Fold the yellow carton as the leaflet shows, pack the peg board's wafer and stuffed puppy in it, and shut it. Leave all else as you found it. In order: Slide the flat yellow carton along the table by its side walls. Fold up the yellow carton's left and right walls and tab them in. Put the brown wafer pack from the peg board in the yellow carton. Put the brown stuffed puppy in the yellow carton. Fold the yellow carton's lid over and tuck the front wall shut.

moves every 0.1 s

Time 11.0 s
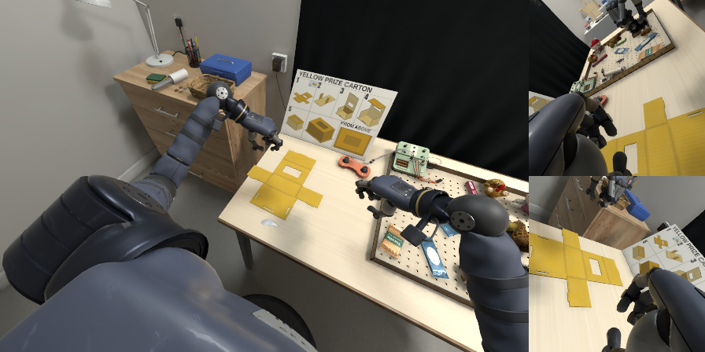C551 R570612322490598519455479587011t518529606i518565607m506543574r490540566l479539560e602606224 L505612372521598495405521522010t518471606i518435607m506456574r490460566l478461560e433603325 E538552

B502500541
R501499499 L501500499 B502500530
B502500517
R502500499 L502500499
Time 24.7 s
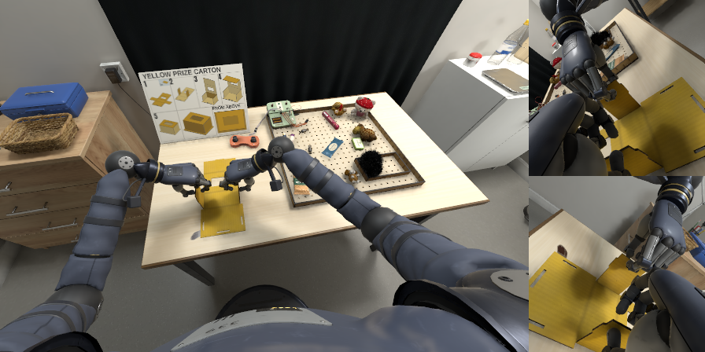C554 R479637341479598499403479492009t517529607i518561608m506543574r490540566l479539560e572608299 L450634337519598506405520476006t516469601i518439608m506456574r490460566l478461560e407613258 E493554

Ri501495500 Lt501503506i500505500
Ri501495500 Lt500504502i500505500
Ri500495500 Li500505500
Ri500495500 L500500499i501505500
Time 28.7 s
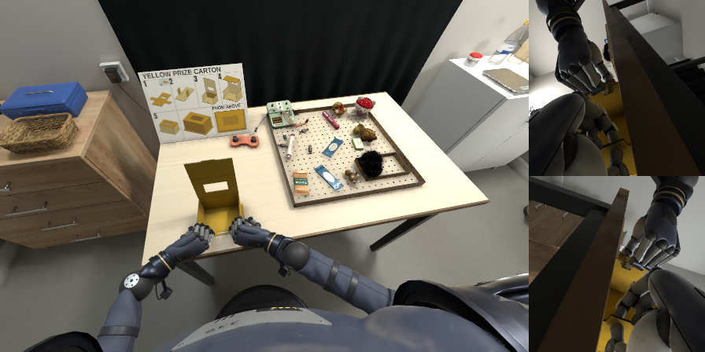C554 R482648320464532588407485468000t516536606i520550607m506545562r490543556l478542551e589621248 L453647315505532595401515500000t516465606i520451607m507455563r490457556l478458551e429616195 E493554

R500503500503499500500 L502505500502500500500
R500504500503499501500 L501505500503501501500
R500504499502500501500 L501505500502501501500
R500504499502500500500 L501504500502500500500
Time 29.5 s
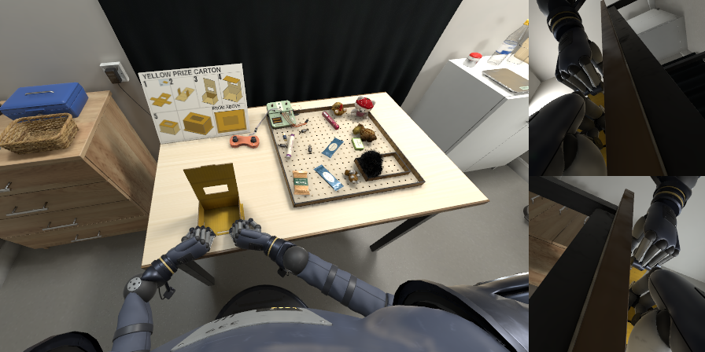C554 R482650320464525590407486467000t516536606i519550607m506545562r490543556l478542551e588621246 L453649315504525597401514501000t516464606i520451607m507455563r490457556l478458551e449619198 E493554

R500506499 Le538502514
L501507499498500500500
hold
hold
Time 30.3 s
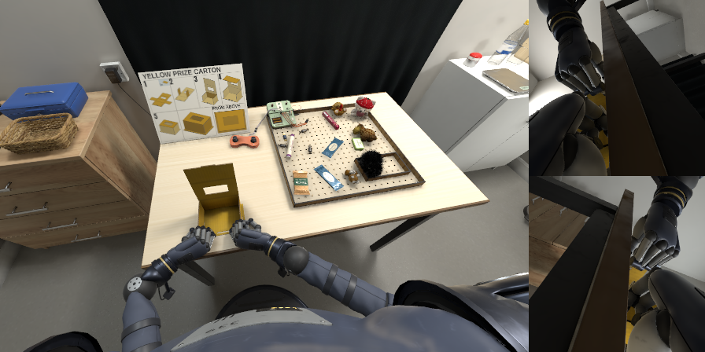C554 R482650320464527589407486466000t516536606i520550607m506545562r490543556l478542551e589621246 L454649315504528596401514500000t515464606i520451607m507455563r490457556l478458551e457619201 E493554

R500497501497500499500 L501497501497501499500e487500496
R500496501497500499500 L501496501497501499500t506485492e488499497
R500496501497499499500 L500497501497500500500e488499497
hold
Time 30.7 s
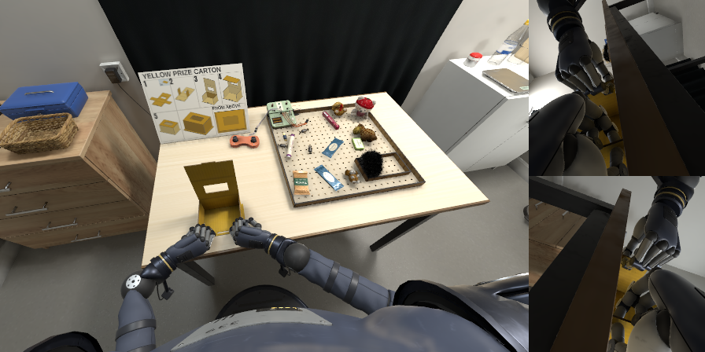C554 R483649320464531588407485467000t516536606i520550607m506545562r490543556l478542551e590620248 L454648315505532595401515500000t516465606i520451607m507455563r490457556l478458551e452619199 E493554

hold
R500500500500500500500 L501500500
hold
hold
L501501500e495500499
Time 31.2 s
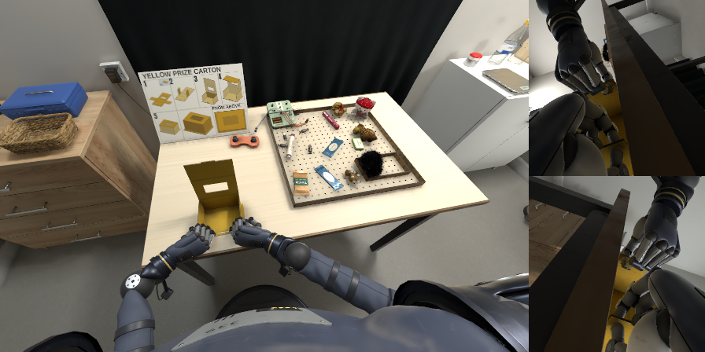C554 R483648320464532588407485467000t516536606i520550607m506545562r490543556l478542551e590620248 L454648315504532595401515499000t516465606i520451607m507455563r490457556l478458551e452619199 E493554

R500501500501500500500 L502502500501501500500e492500498
R500502500502500500500 L502503500502501500500e491499498
R500503499502500501500 L500504499502500500500e492499497
R500503499502500501500 L500504499502500500500e493499497
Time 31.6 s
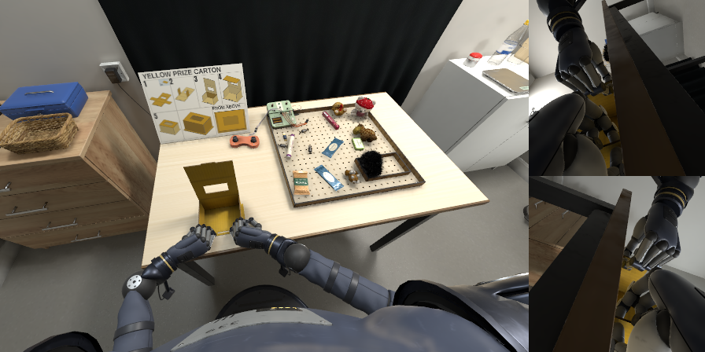C554 R483649320464529589407485467000t516536606i520550607m506545562r490543556l478542551e589620247 L454649315505530595401515500000t516465606i520451607m507455563r490457556l478458551e449619197 E493554

R500504499502500500500 L501504499502500501500e492499498
R500504499502500500500 L501505499502500501500t506485492i505517483e492499498
R499504499502500500500t506516492 L500505499502501500500
R499504499502499500500 L500504500502501500500e510502504
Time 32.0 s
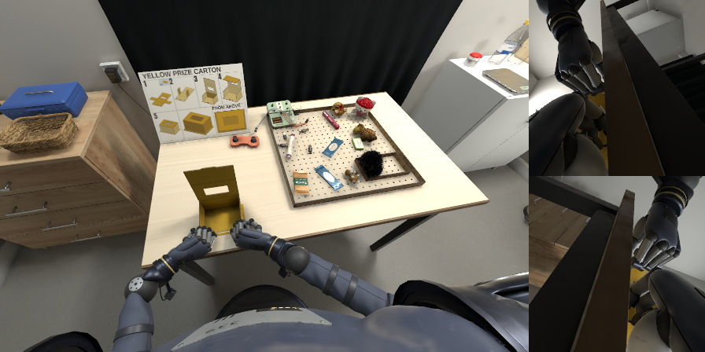C554 R483650320464527589407486467000t516536606i520550607m506545562r490543556l478542551e589621246 L454650315504527596401514500000t516465606i520451607m507455563r490457556l478458551e446618197 E493554

L500505499e523502507
R500503500500500500500 Le519502506
hold
hold
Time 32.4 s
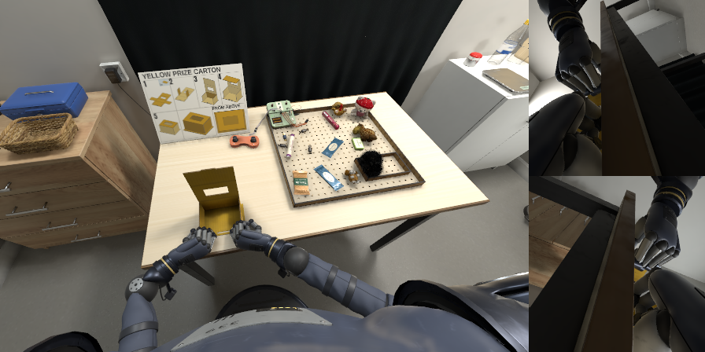C554 R482651320464525590407486466000t516536606i520550607m506545562r490543556l478542551e588621245 L454650315505526597401514501000t516465606i520451607m507455563r490457556l478458551e452619199 E493554

hold
R500501500t503508497i502491493 L501501500t503492497i502510492
R499500500t500499500i500499500 L501499499t500500501i500501500e493499496
R499499500t500498500i500501500 Lt500502500i500499501e493498496
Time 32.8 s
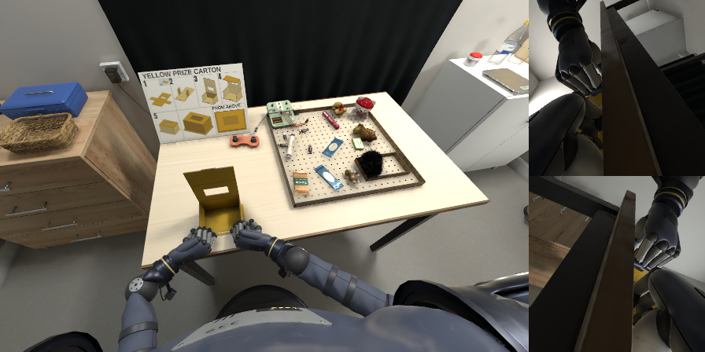C554 R483651320464525590407486466000t516536606i520550607m506545562r490543556l478542551e588621245 L454650315504526596401514501000t516465606i520451607m507455563r490457556l478458551e451619198 E493554

R500499499t500497500i500503501 L500499499t500503500i499497501
R501497496t500496500i500504501 L500496497t500504501i499496500e496497495
R502493493t500493500i498512500m500499503r500499502l500499501 L501493493t500507501i498488500m500500502r500501502l500501501e492495489
R503481489496501499500t500487501i498519500m500499506r500497503l501497503 L501489490498500500500t500513500i498482500m500501505r500504504l501502505e486493485
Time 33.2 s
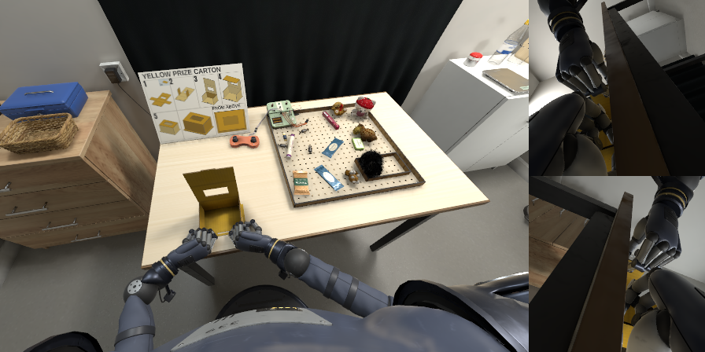C554 R483649318464525590407486466006t516530606i519556608m506545563r490542556l478541551e589621244 L455648313505526596401514501006t516471607i519445608m507455564r490457556l478458551e449618195 E493554

R506470487491502498500t498483506i496524501m500500506r500498506l501498505 L502484489496500499500t498516505i497476500m500500506r500501505l500501503e478490482
R518465495487503497500t499484513i497525513m500500506r500499504 L502476488495500499500t498517513i497475513m500500506r500501503l501501505e474487480
R532465507484504496500t499478516i498522517m500500505r500500503l500500502e524489504 L501470487494500499500t501523516i498478517m500500506r500499504l501501504e477487481
R544470519482505496500t502485511m500499504r500500502l500500502 L496466487490500498500t502514510e477488485
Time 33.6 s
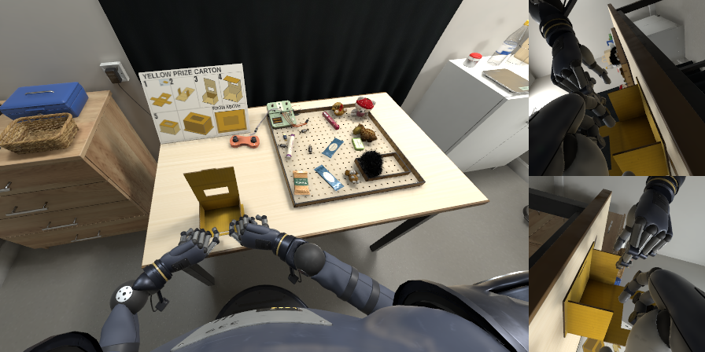C554 R491636316469543585405485473045t515507620i515589622m506544571r490540562l479539556e596617242 L456639308505534594401515500045t515494621i514412622m507456572r490459562l479460557e440613187 E493554

R549477528482505496500t501493504r500500502 L489466488486499496500t501505503i501495504r500500503l500500502e474490491
R549486536479505496500t500500501r500500502l500500502 L484476494485497488500t499499501l500500501e479495499
R547494541476506495500t500501500m500500501r500500502 L483488500484495479500t499499500r500500502e488501506
R546499545475506494500t499500500r500500502l500500502 L483493504482493473500r500501501
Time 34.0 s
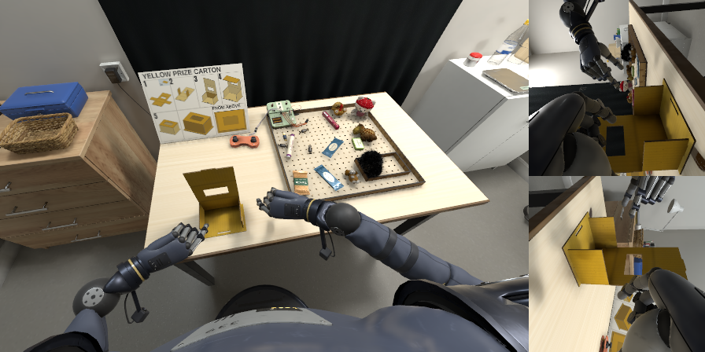C554 R512630330479569569402485486053t515500625i515593626m506543574r490540565l478539558e612606259 L450629304510552585406532491053t515499625i515407626m507456574r490459565l479461559e431610186 E493554

R546501546475506494500 L482494505480492471500r500501501
R544502545476506495500 L482494504479492470500m500500501
R540502541478506496500 L483495504478492470500
R530500531484504497500 L484496504477492471500
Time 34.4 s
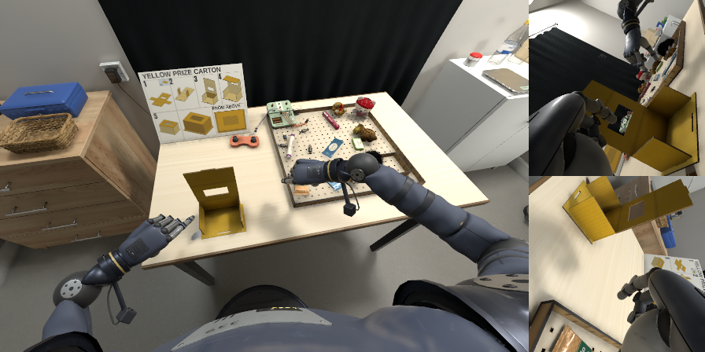C554 R532632348491590542401490499054t515500624i515593626m506543574r490540566l478539560e618593277 L443627305528569567430562466053t515499624i515407626m507456574r490460566l479461559e425612190 E493554

R519500519490502498500 L484496505476493472500
R509500509495501499500 L483497505475493472500
L483498505475492473500
L485498505474491474500
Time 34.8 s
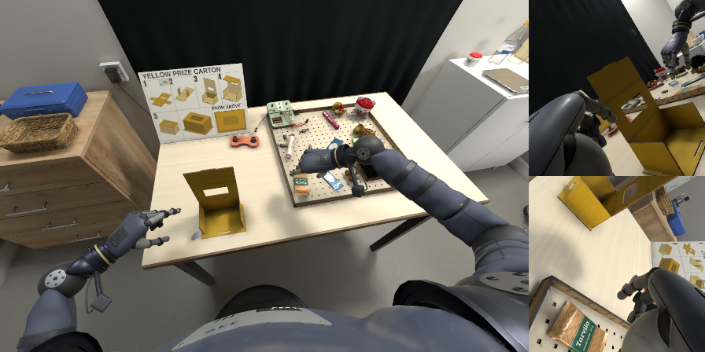C554 R537632353493594533400492502054t515500624i515593626m506543574r490540566l478539560e617591281 L438626306549573548459568439053t515499624i515407626m507456574r490460566l479461559e416611194 E493554

L487498506474491474500
L489500508473492475500
L490501510473492475500
L492501511473492476500
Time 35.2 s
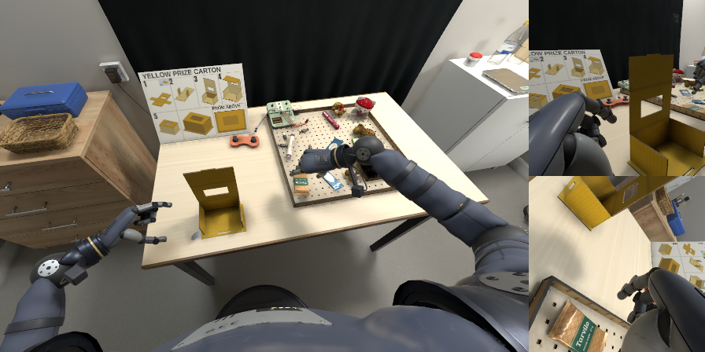C554 R537632353493594533400492502054t515500624i515593626m506543574r490540566l478539560e617591281 L432625309574562525494543410053t515499624i515407626m507456574r490460566l479461559e407608199 E493554

L494501512472492476500
L496501514471492477500e473489515
L498501515470492478500
L499502515470491479500
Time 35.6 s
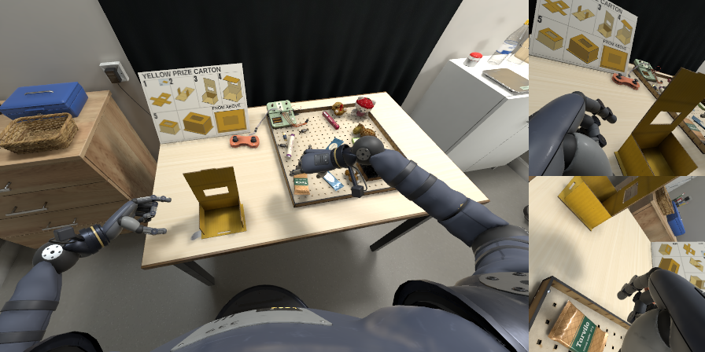C554 R537632353493594533400492502054t515500624i515593626m506543574r490540566l478539560e617591281 L431625315590541512513499401053t515499624i515407626m507456574r490460566l479461559e396604205 E493554

L500502514469491480500
L501503513469490480500
L502505513469489481500
L503507512470489480500
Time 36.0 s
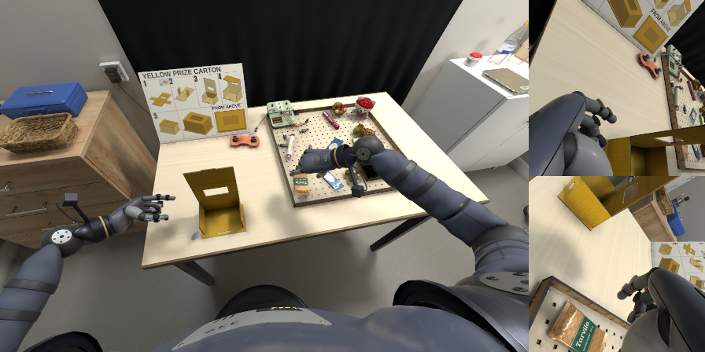C554 R537631353493594533400492502054t515500624i515593626m506543574r490540566l478539560e617591281 L432626320597520512519456412053t515499624i515407626m507456574r490460566l479461559e388599213 E493554

L504509512471489479500
L507511512471489479500
L508512511472489479500
L508511509477491483500
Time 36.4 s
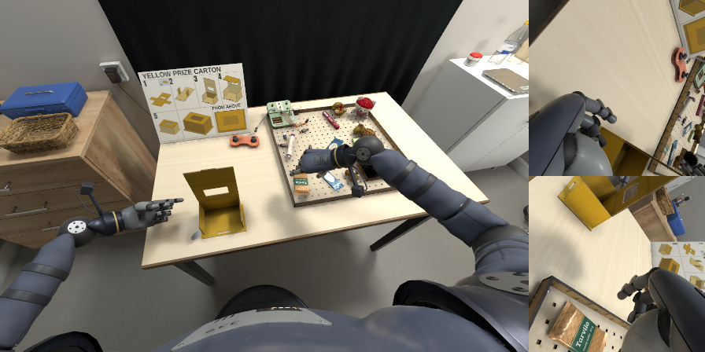C554 R537632353493594533400492502054t515500624i515593626m506543574r490540566l478539560e617591281 L435629326596494526509415447053t515499624i515407626m507456574r490460566l479461559e386600220 E493554

L508509507484494488500
L504505504492497494500
L501502501497499498500
hold
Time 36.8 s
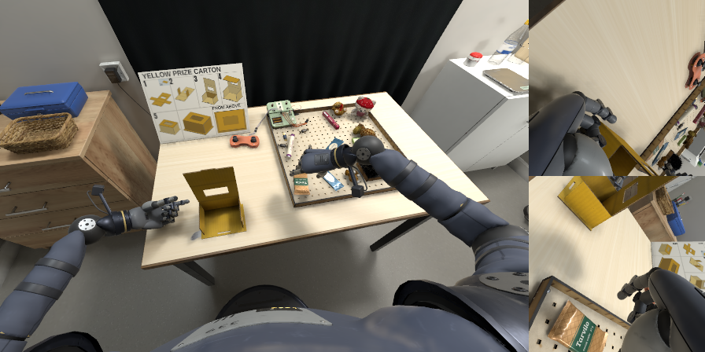C554 R537632353493594533400492502054t515500624i515593626m506543574r490540566l478539560e617591281 L436632328594487533501408461053t515499624i515407626m507456574r490460566l479461559e387601223 E493554

hold
Ri500501500
Rt500497500i500504500
Rt500493500i500508499
Rt500490499i500510498
Rt500491498i500508498
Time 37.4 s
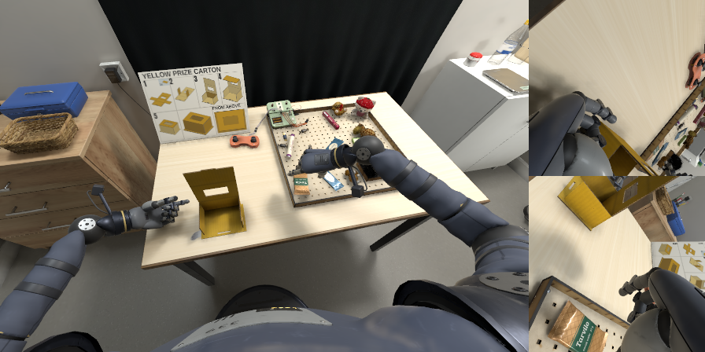C554 R537632353493594533400492502065t515493624i515602625m506543574r490540566l478539560e617591281 L437632328594488533501408461053t515499624i515407626m507456574r490460566l479461559e387601223 E493554

hold
hold
hold
hold
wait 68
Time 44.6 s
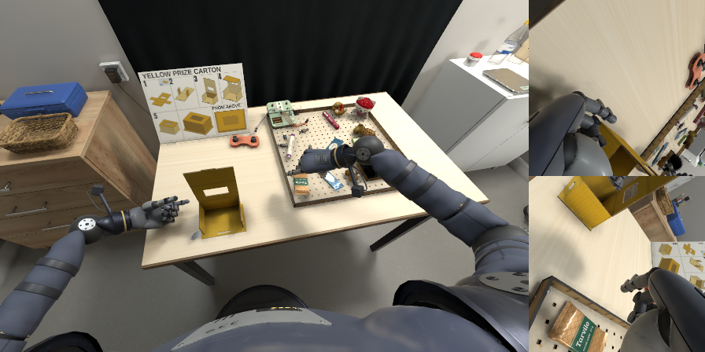C554 R537632353493594533400492502072t515488623i515606623m506543574r490540566l478539560e617591281 L437632328594488533501408461053t515499624i515407626m507456574r490460566l479461559e387601223 E493554

R499507504495500499500t500504501i500496501
R498513507489500498500t500516502i500484502
R498517510486500498500t500518502i500483502
R498518510485500498500t500514500i500486500
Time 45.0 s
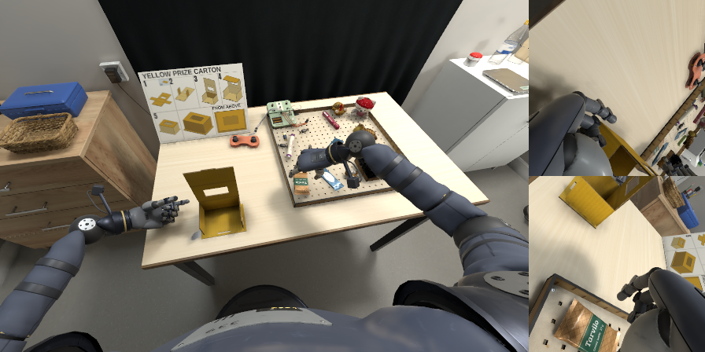C554 R537636355495598521400494503052t515501625i515591626m506543574r490540566l478539560e612593286 L437632328594488533501408461053t515499624i515407626m507456574r490460566l479461559e387601223 E493554

R498518510485500497500t500501500i500499500
R498517509486500497500t501506500i501493500m500500499r500500499l501500499
R498515506491500499500t500504500i500498500m499500500r500500501l501500500
R499514503496500500500t500509500i500493500m500500499r500500499l500500499
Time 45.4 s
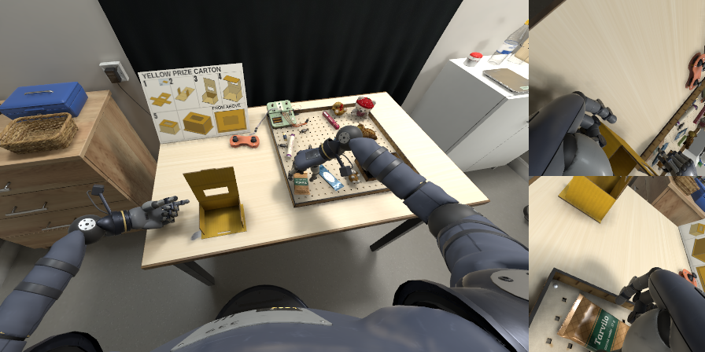C554 R536645358498600501400498504040t515509624i515584625m506543574r490540566l479539559e604595294 L437632328594488533501408462053t515499624i515407626m507456574r490460566l479461559e387601223 E493554

R500514501t500501500i499500500m500500501r500500501l500500501
R500513500500500499500i500501500
R500508499
hold
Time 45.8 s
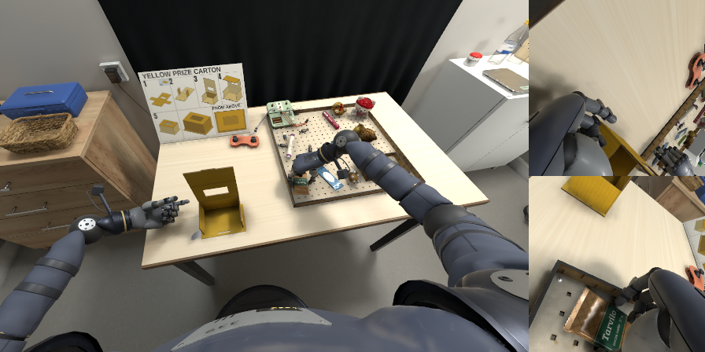C554 R536649359498600500400498504038t515510625i515582626m506543575r490540567l479539560e602596294 L436632328594488533501408461053t515499624i515407626m507456574r490460566l479461559e387601223 E493554

hold
Rt500504500i500495500l500500499
hold
Rt500504500i500495500
Rt500499500i500499500
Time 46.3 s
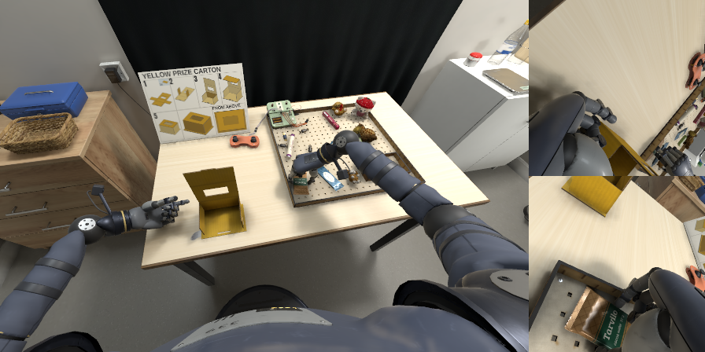C554 R536649358499600500400499504034t515512625i515579626m506543575r490540567l479539559e602596294 L437632328594488533501408461053t515499624i515407626m507456574r490460566l479461559e387601223 E493554

Rt500504500i501496500m500500499r500500499
Rt500508499i501491499m500500497r500500497l500501498
Rt500512499i501488499l501500497
Rt501511499i501489498m500500497r500500497l501501497
Rt501513499i501487498m500500497r500500497l501501498
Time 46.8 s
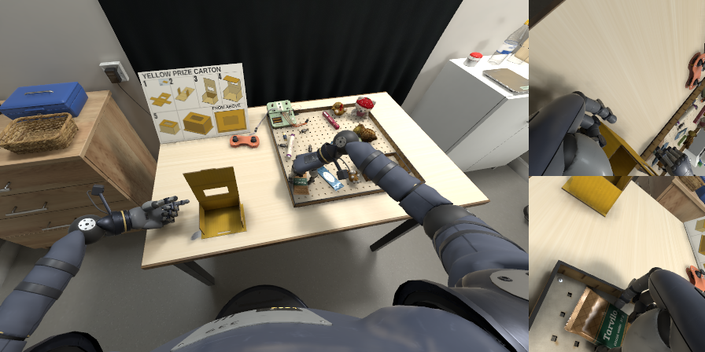C554 R536649358499600500400499504032t515513624i515577626m506544571r490540563l479540557e602596294 L437632328594488533501408461053t515499624i515407626m507456574r490460566l479461559e387601223 E493554

Ri501488498m500500497r500500497l500500498
Rm500500497r500500497l500500498
hold
Rm500500497r500501497l500501498
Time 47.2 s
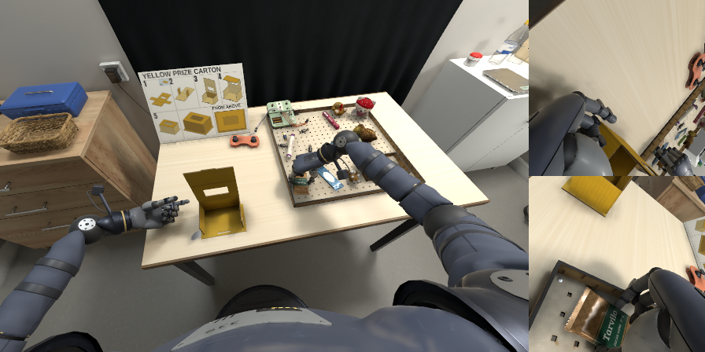C554 R536649358499600500400499504032t515513625i515576625m506544568r490540560l479540554e602596294 L437632328594488533501408461053t515499624i515407626m507456574r490460566l479461559e387601223 E493554

R500493500
R500479501m500500497r500501498l500501498
R498470499500501501500
R495469494500503501500m500501498r499501498
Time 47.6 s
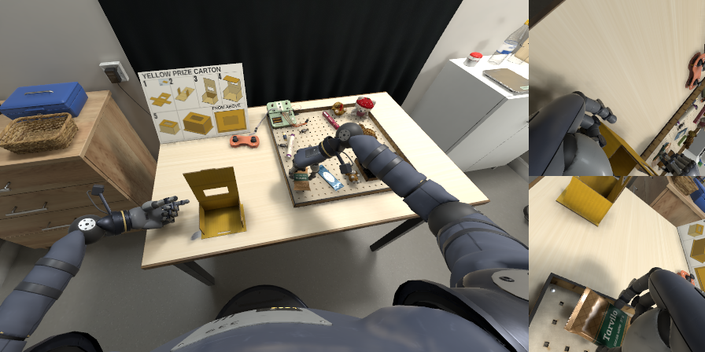C554 R535640358498600500400498505032t515513625i515576625m506544564r490541557l478541552e603594295 L437632328594488533501408461053t515499624i515407626m507456574r490460566l479461559e387601223 E493554

R490474488501509501500
R485483483503517503500
R481491479504523504500
R478494476504525505500
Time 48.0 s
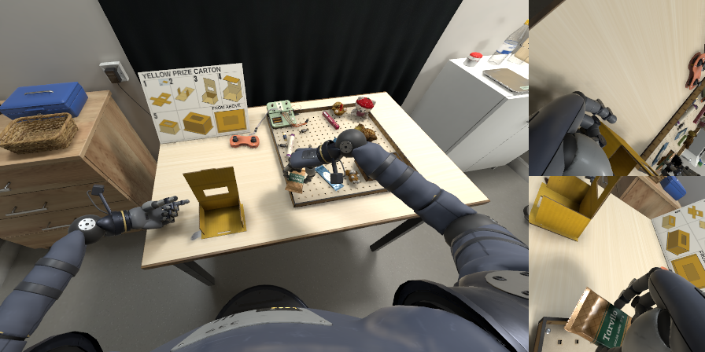C554 R528633350495600506405493531033t515513625i515576625m506545563r490542556l478541551e609595288 L436632328594488533501408461053t515499624i515407626m507456574r490460566l479461559e387601223 E493554

R476495474504525506500
R476496474504526505500
R475495474503526505500e484530472
R475495474504526505500
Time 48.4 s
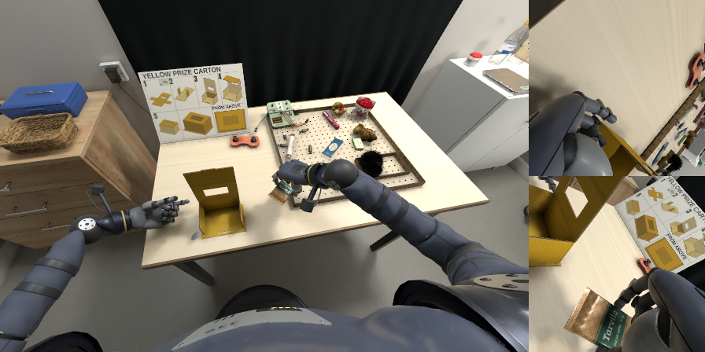C554 R517631339491599514424484563033t515513625i515576625m506545563r490542556l478541551e607604277 L436632328594488533501408461053t515499624i515407626m507456574r490460566l479461559e387601223 E493554

R476496474504526505500
R476496474504526504500
R475496475504526504500
R474497476504526504500
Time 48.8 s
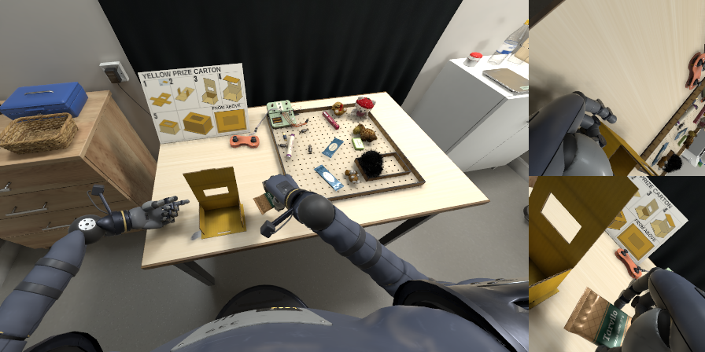C554 R507629329491597524455474586033t515513625i515576625m506545563r490542556l478541551e590619262 L436632328594488533501408461053t515499624i515407626m507456574r490460566l479461559e387601223 E493554

R472498477503523503500
R467498477503519503500e450514479
R460499478502514502500e455508493
R454500481501507500500e454505498
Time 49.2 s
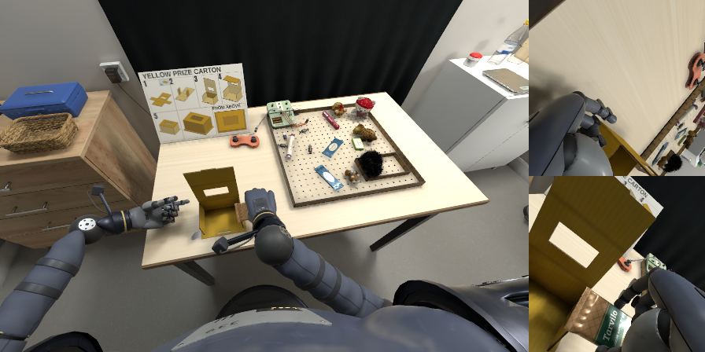C554 R491629319493595530480469593033t515513625i515576625m506545563r490542556l478541551e568626251 L436632328594488533501408461053t515499624i515407626m507456574r490460566l479461559e387601223 E493554

R450500483501503500500e452503497
R449500483e455500498
R456500486500501500500e465498509
R467500490e477497517
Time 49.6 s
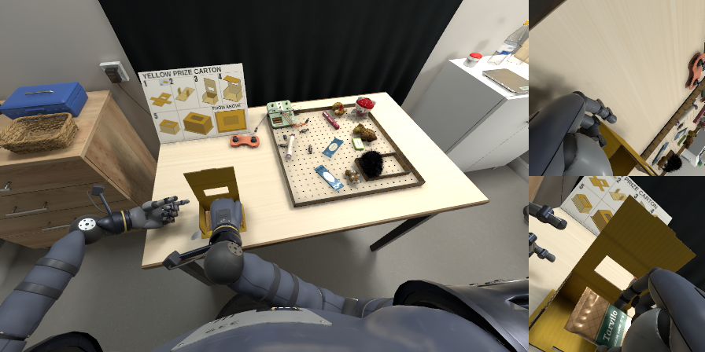C554 R472628313494595531482469593033t515513625i515576625m506545563r490542556l478541551e550626252 L437632329594487533501408461053t515499624i515407626m507456574r490460566l479461559e387601223 E493554

R481501494e488497515
Re496498507
R499499499
hold
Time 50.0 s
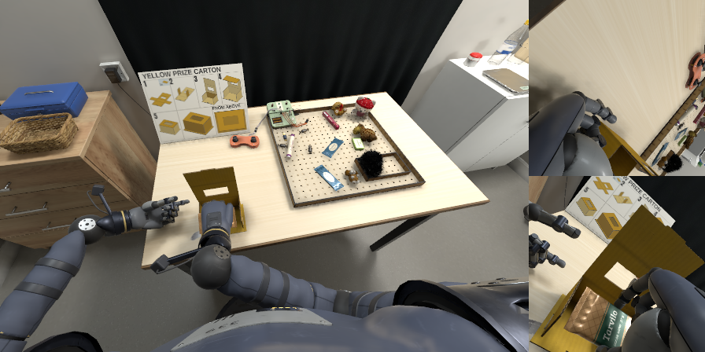C554 R468629311494595531482469593033t515513625i515576625m506545563r490542556l478541551e546626256 L436632328594488533501408461053t515499624i515407626m507456574r490460566l479461559e387601223 E493554

hold
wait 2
R501501500
hold
R501500500500501500500
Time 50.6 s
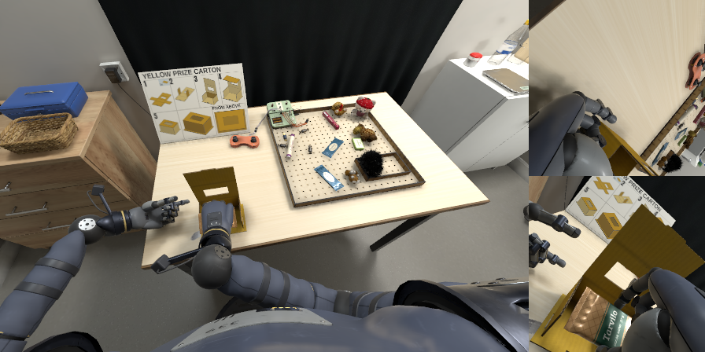C554 R468629312494595531482469593033t515513625i515576625m506545563r490542556l478541551e546626256 L437632328594488533501408461053t515499624i515407626m507456574r490460566l479461559e387601223 E493554

hold
hold
R499510506495500499500e500499512
R497520512489499498500e500497523
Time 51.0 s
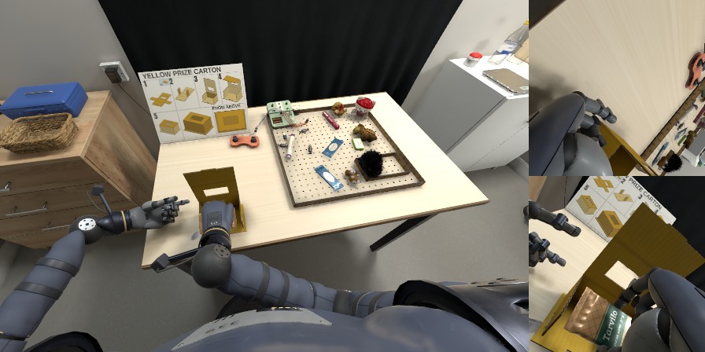C554 R468631312495596528482472594033t515513625i515576625m506545563r490542556l478541551e546626258 L437632329594487533501408461053t515499624i515407626m507456574r490460566l479461559e387601223 E493554

R497525517487499498500e500495531
R497526516486500498500e501493533
R498522513489500498500e502493529
R498517509492500499500e502493523
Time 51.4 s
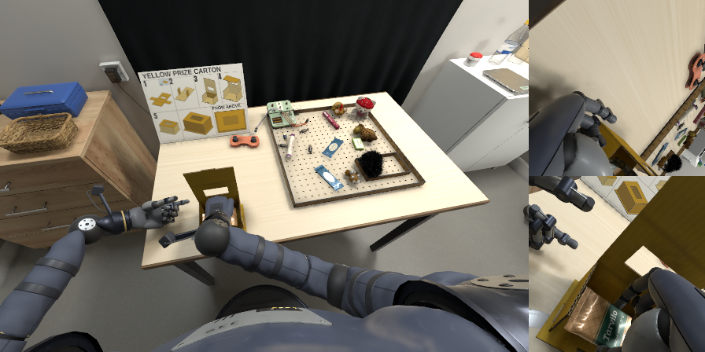C554 R467641318498600510481490598033t515513625i515576625m506545563r490542556l478541551e547623270 L437632328594488533501408462053t515499624i515407626m507456574r490460566l479461559e387601223 E493554

R499514505494500499500e503495516
R500513503495500499500e502497510
R500513503496500499500e501499505
R499511503497500500500e500500502
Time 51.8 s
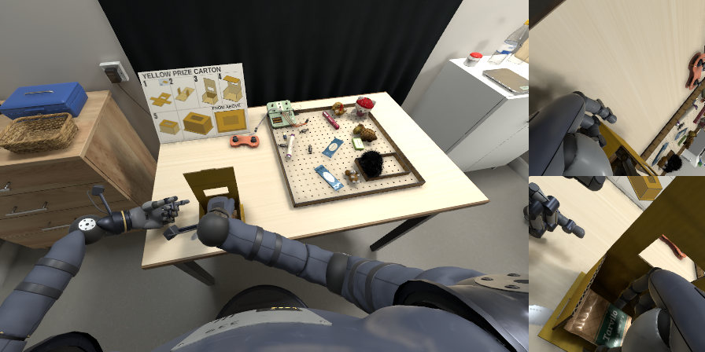C554 R467648320500600502482498598033t515513625i515576625m506545563r490542556l478541551e547621275 L437632328594488533501408462053t515499624i515407626m507456574r490460566l479461559e387601223 E493554

R499506502
hold
hold
Rt501510499i501491499r500501500
Rt500503500i500497500
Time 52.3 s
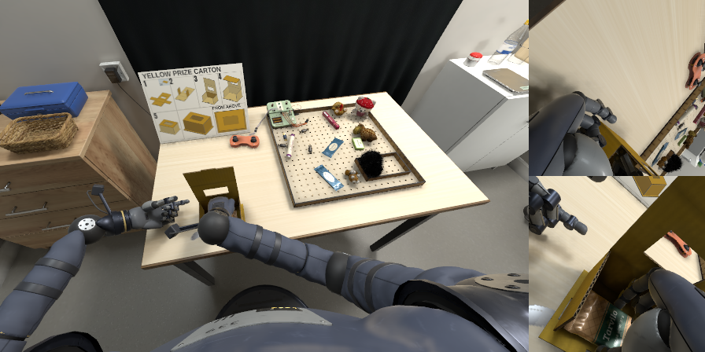C554 R467649320500600501482499598033t515513625i515577625m506545563r490542556l478541551e547621276 L437632328594488533501408461053t515499624i515407626m507456574r490460566l479461559e387601223 E493554

Rt500499500i500501500r500499500
Rt500498500i500502500r500499500
Rt500497500i500503500
Rt500496500i500503500
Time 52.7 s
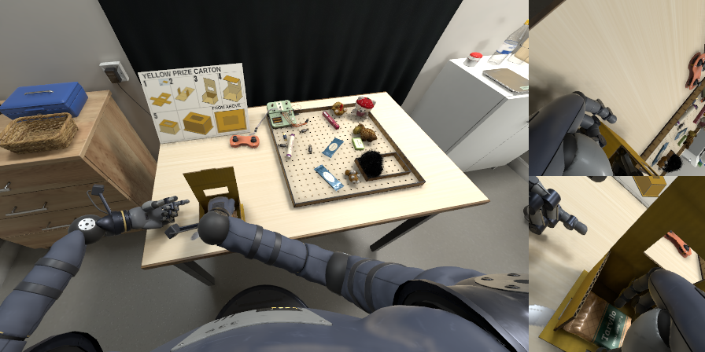C554 R467649320500600501482499598038t515510625i515580626m506545563r490541556l478541551e547621275 L437632328594488533501408461053t515499624i515407626m507456574r490460566l479461559e387601223 E493554

Rt500498500i500504500m500499502r500500502l500499501
Rt500501500m500499506r500499504
Rl501498505
Rm500500506r500499506l500500504
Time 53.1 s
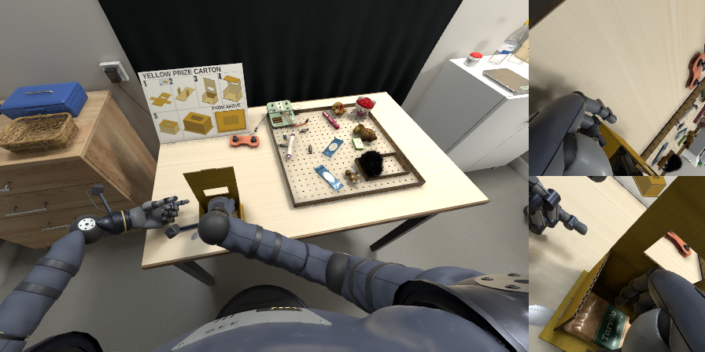C554 R467649320500600501482499598039t515510625i515583626m506544569r490540560l478539555e547621275 L437632328594488533501408461053t515499624i515407626m507456574r490460566l479461559e387601223 E493554

R500498499m500500505l500499503
R501487496504500501500m500500504r500500504l500500502
R502475493509500502500
R506468490512500502500m500500501l501500502
